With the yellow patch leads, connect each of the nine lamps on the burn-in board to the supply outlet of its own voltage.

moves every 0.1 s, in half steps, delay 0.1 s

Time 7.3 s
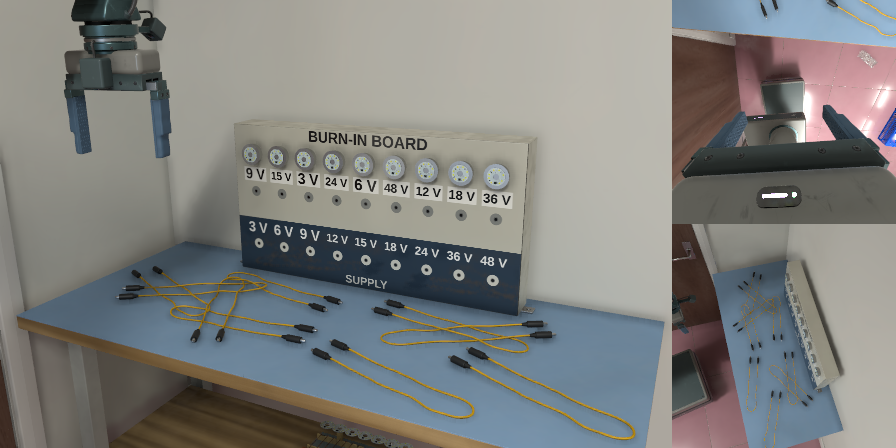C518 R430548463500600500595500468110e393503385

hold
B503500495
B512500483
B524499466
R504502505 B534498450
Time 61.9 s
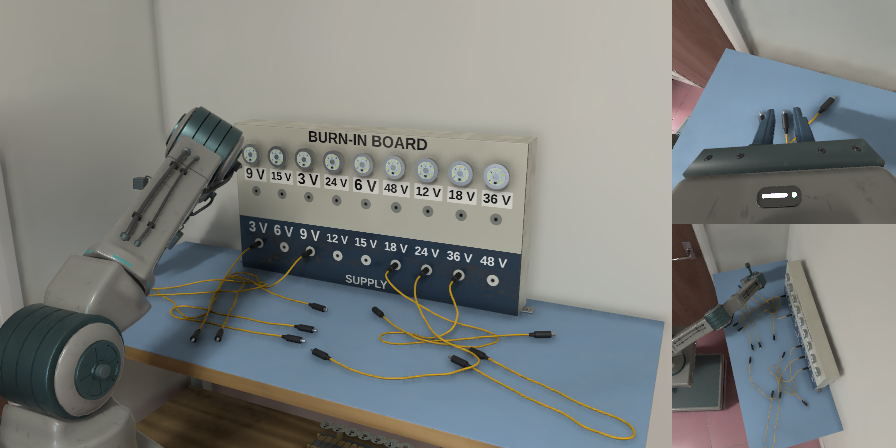C518 R392628578436576505508500600026e451552496

R501546498500496500500
R501548498
R500540500500498500500
R501526498
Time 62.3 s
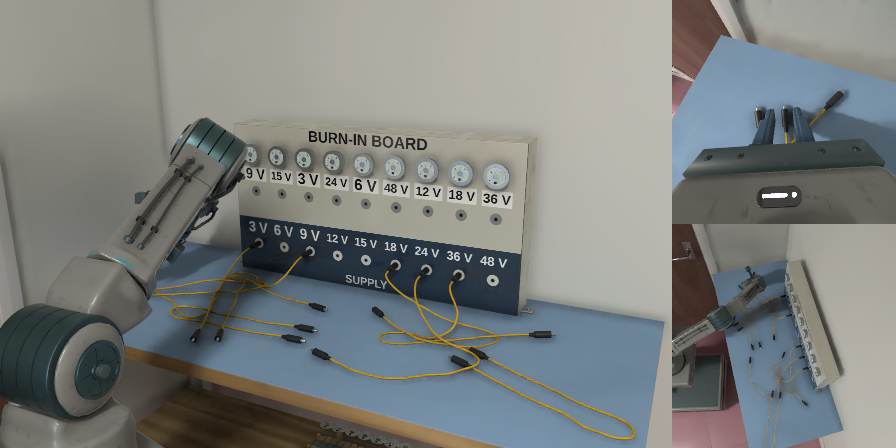C518 R392637577435576503505500600026e452557498

R501512498
hold
R500500500
R500500500500500500474
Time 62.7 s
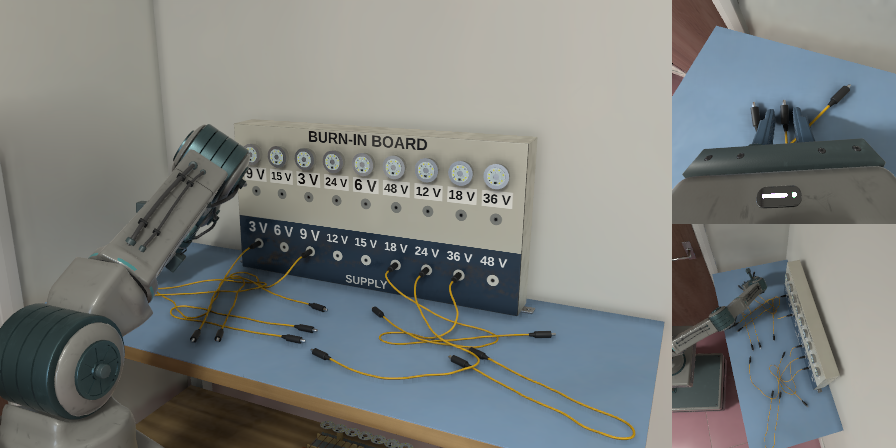C518 R392640577435576503505500600026e452559499

hold
hold
hold
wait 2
R504474500500506500500
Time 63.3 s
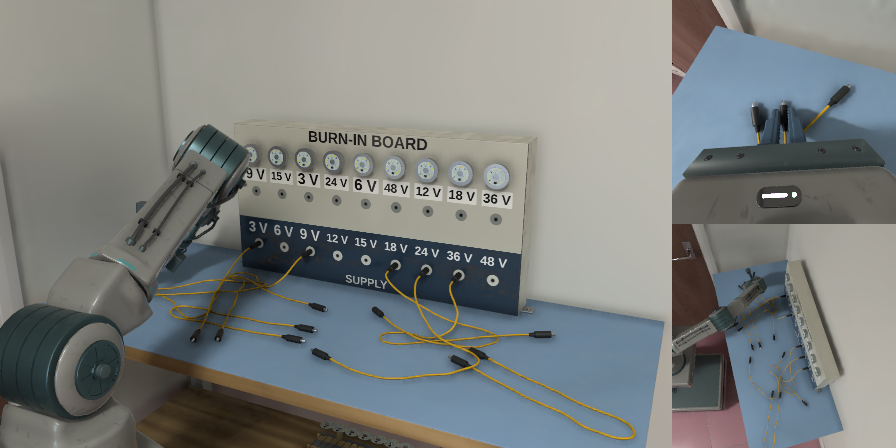C518 R392641577435576503505500600011e452559499

R513448500500514500500
R535446498501530498500
R555460499500546500500
R564466499500552500500
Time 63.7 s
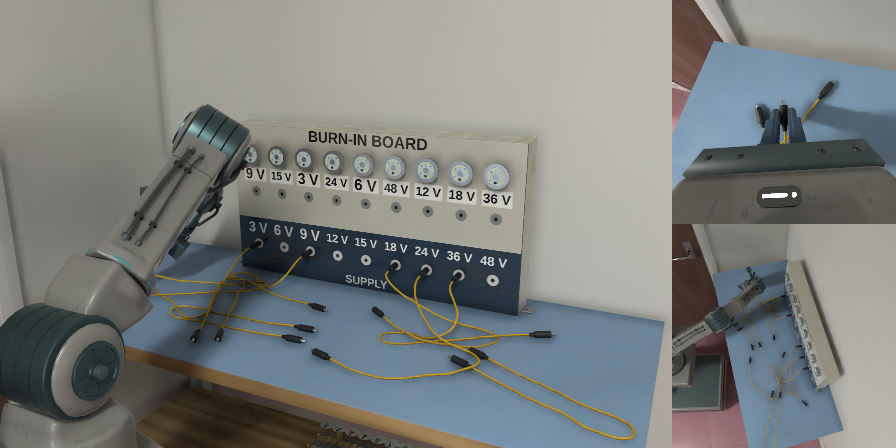C518 R397632577437577514522500598011e454551494

R566468502500554500500
R566464507500554500500
R569460510500554500500
R570454513500554500500
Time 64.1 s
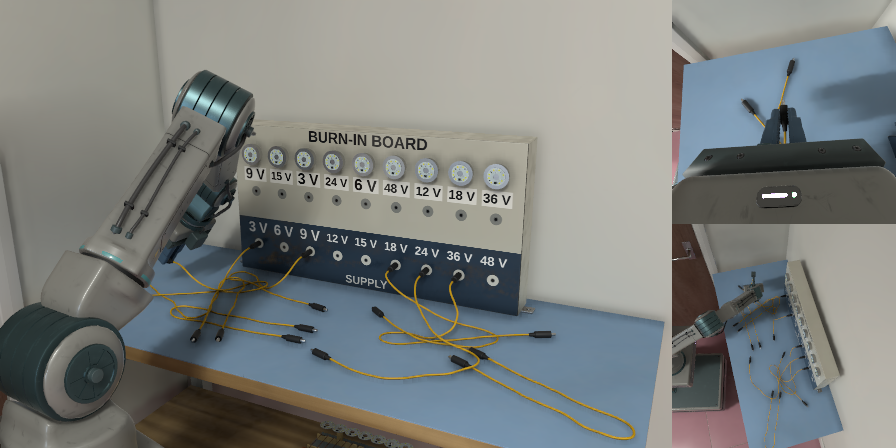C518 R412624578448576538559500581011e458538482

R573452515498554499500
R574452518498554499500
R572456517501554498500
R571464514501554498500
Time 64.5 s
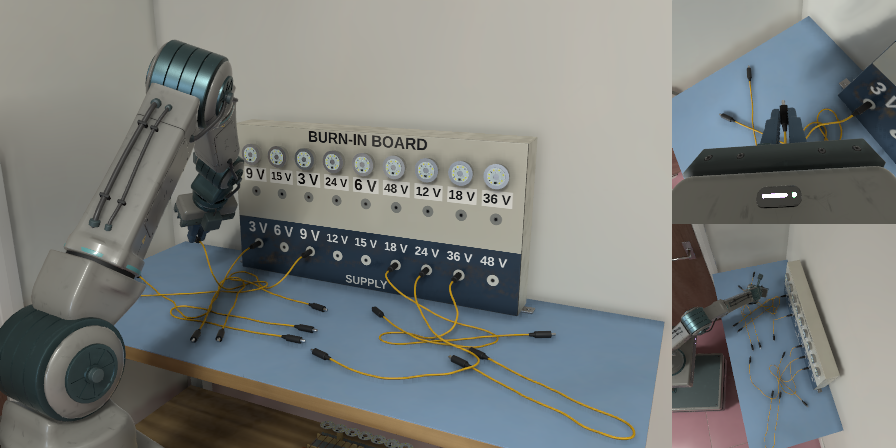C518 R428614582468577556587500550011e452527473

R571474511498554499500
R567490510498554499500
R565506504501554498500
R564526499501556498500
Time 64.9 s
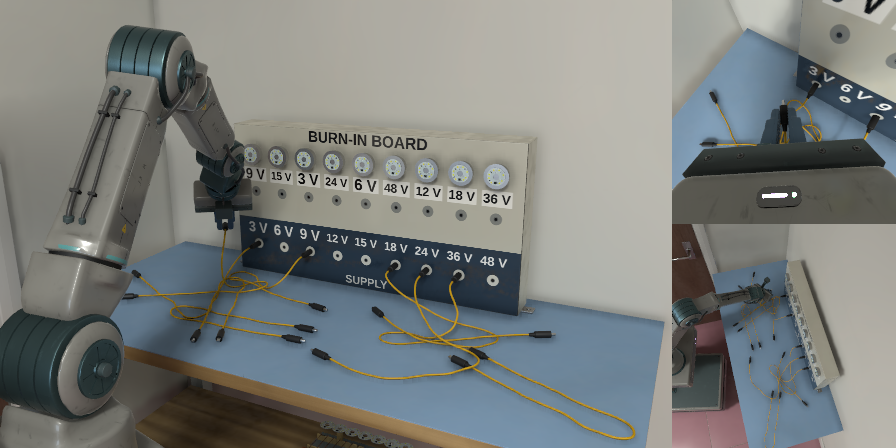C518 R443609584493577564599501511011e440521471

R564540494499556497500
R562554493499554497500
R560562497499552497500
R553554507498542499500
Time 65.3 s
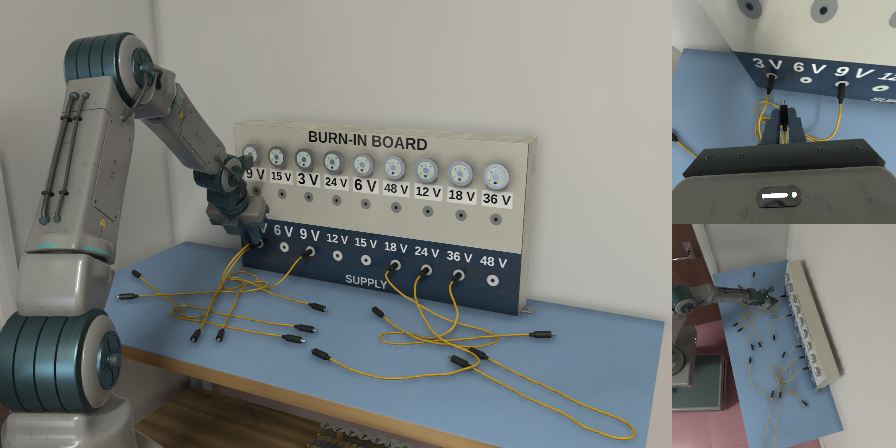C518 R457618583519576562595501470011e425523477

R540540518499528497500
R526522515
R512508513500504500500
hold
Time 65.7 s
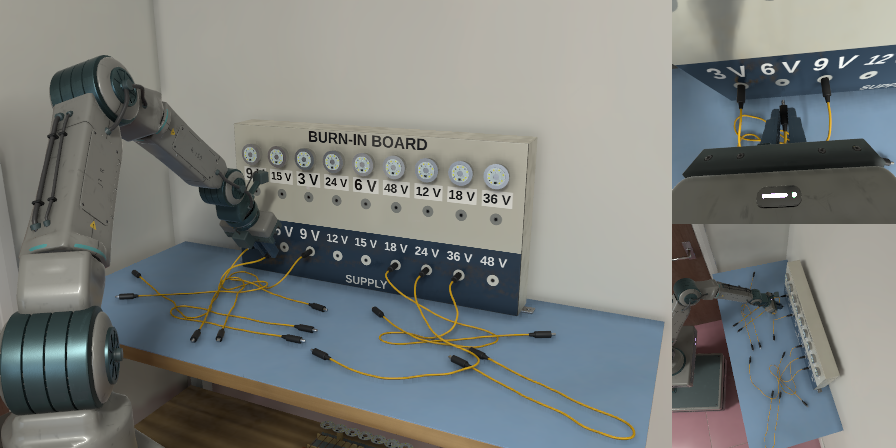C518 R465625586530576557588500453011e416532486

hold
hold
hold
hold
R507502513501498498500
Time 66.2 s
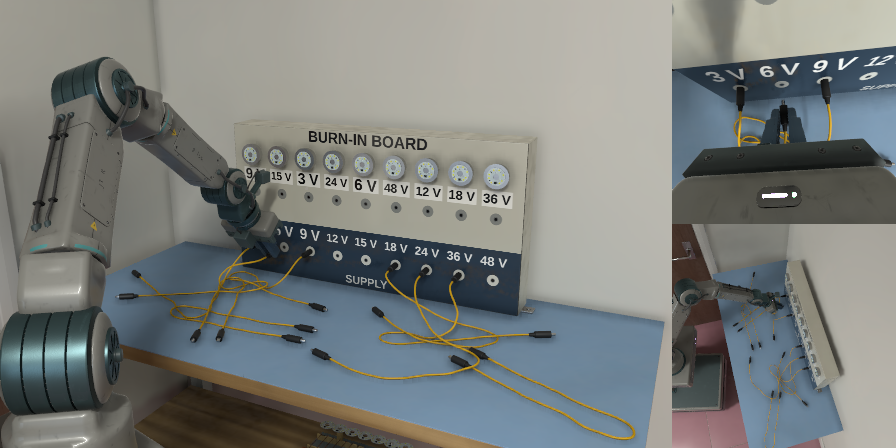C518 R465625587530577557588500453011e416533487

R514502525
R513502527
R511500522
R511498519
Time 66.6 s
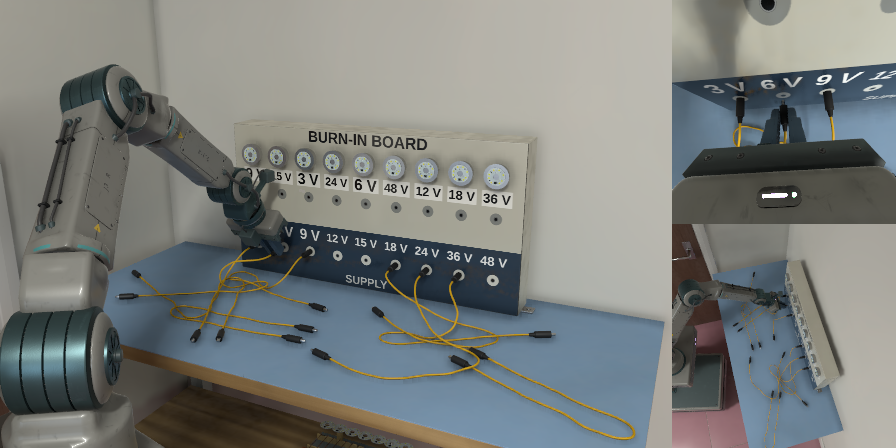C518 R467625591530576557589500454011e417535489

R511500519502500501500
hold
R504500509
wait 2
R508500515
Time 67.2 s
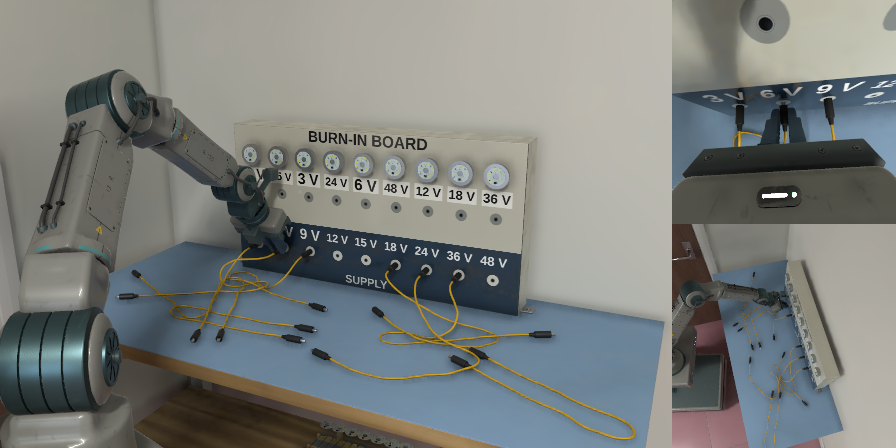C518 R469625593530576557588500453011e419537491

R511500522
R511500522
hold
R504500506
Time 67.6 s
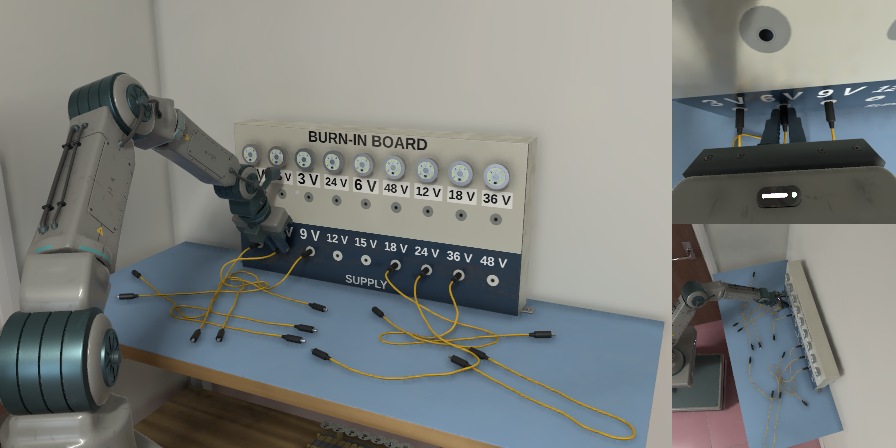C518 R469625594529577556588500453011e419538492

R498500499
R497498496
hold
R499498497
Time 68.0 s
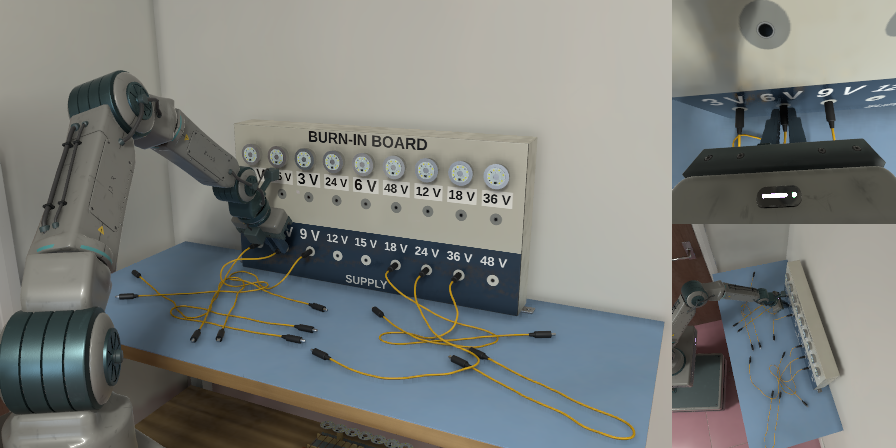C518 R469625594530576558589500454011e419538491

hold
R499498497500500500518
hold
hold
hold
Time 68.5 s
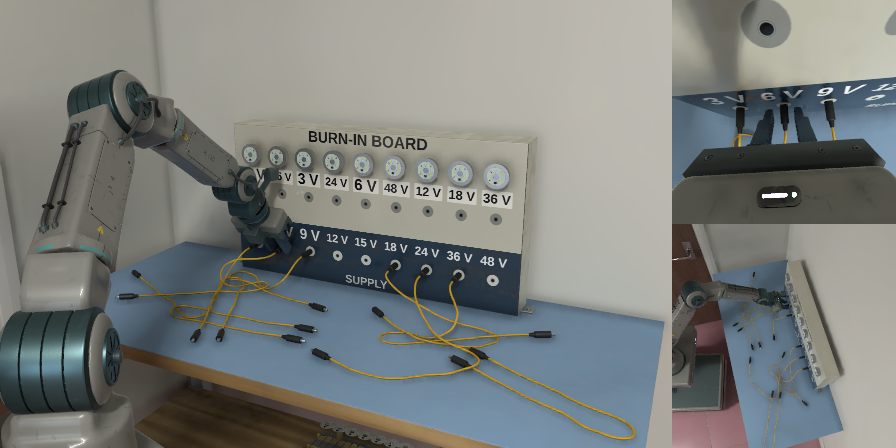C518 R469625594530576558589500454029e419537491

R499496497
R494480486
R489462469500502500500
R495454453497518501500
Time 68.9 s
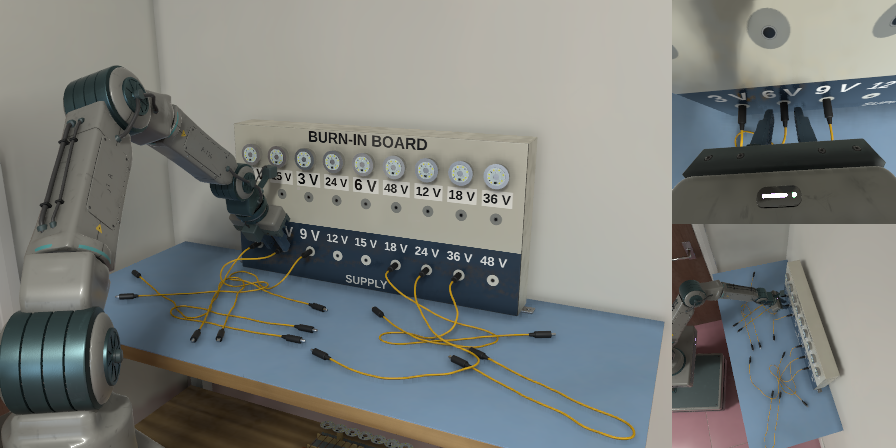C518 R468622592530576558588500453029e418536490

R507460443492536503500
R517474446491546504500
R525486447494550504500
R529498447495552504500e434538516
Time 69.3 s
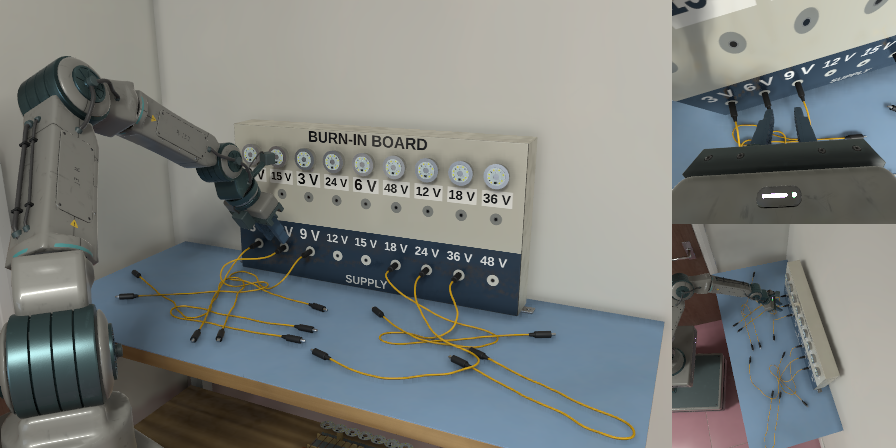C518 R470615580542579545573500432029e405533485

R526504448496554503500e441542519
R525508447497554501500e452544520
R524512445497554501500e459546519
R524516445497552501500e467548521
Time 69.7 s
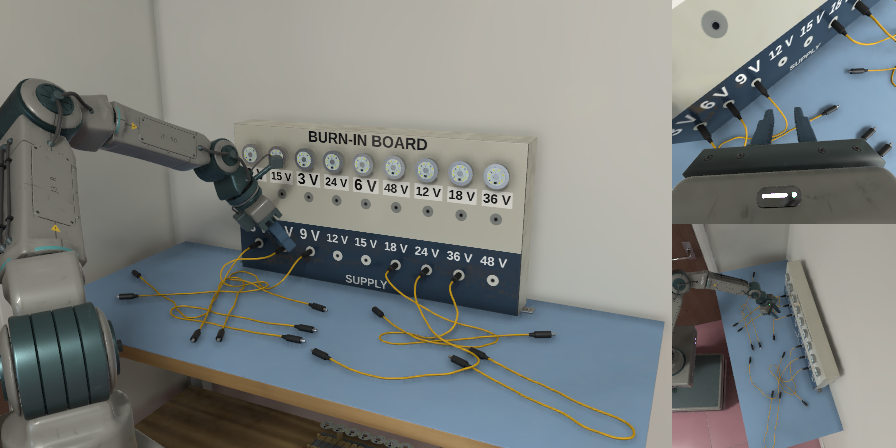C518 R476616568553581524541500409029e393540489

R525518447498552499500
R525518452499552497500
R525514456500552496500
R528510463501552494500
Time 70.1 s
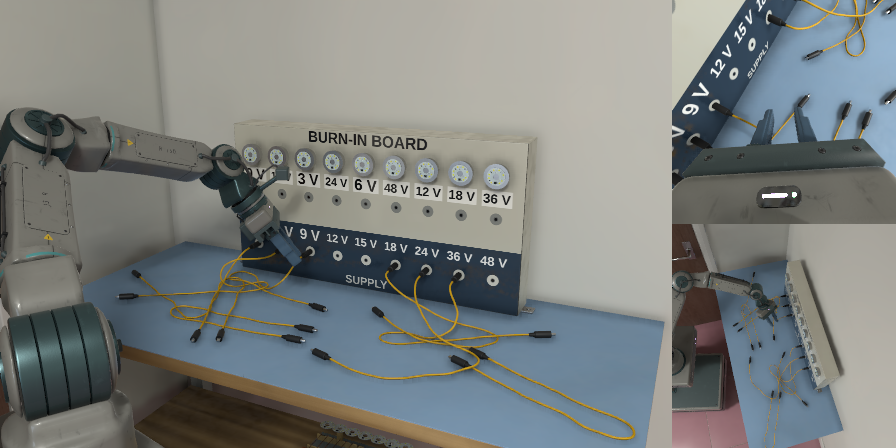C518 R480619558559581501502500400029e388551494

R531510466499552493500
R532512472498552495500
R531514475498548495500
R526522480498538495500
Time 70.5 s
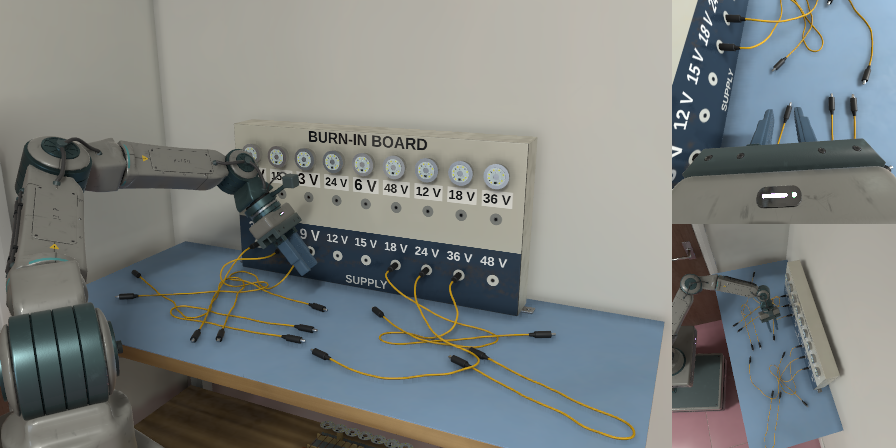C518 R487622551558578477463500407029e391563501

R518528487497528496500
R510522494498516499500
R503514499
R500506500
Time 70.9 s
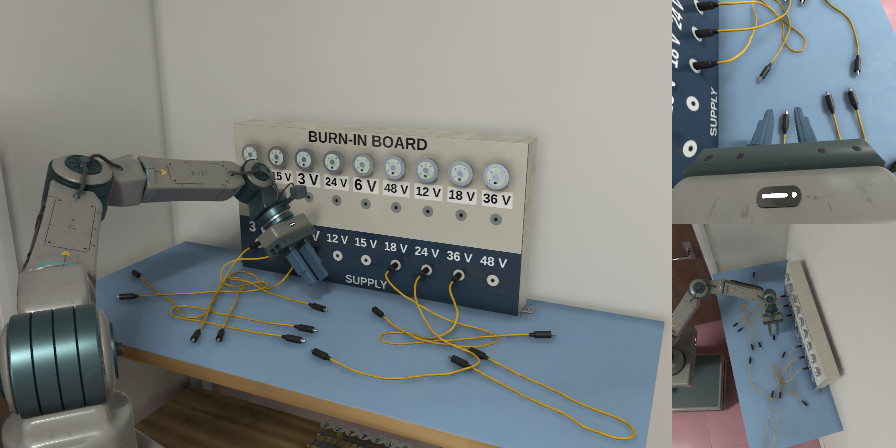C518 R490627548554577466447500415029e397571506

hold
hold
R500500500
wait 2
R501516498
R501534498
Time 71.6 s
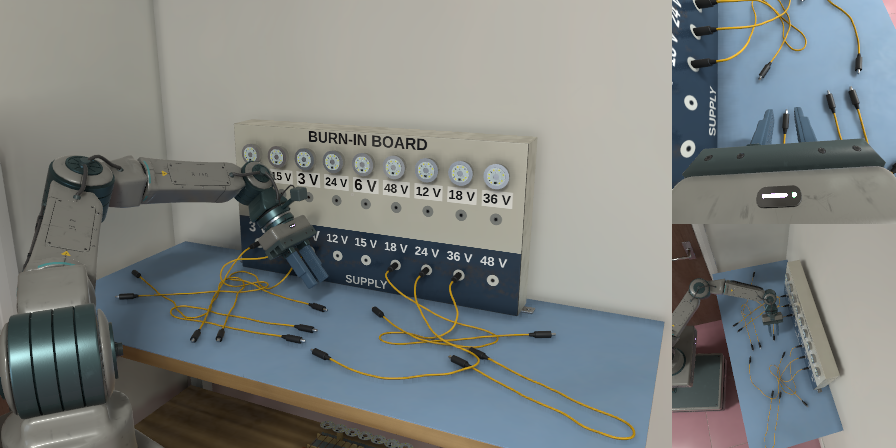C518 R490627549555577466448500415029e397571506

R501548498
R501550498
R500540500
R500526500e497524505
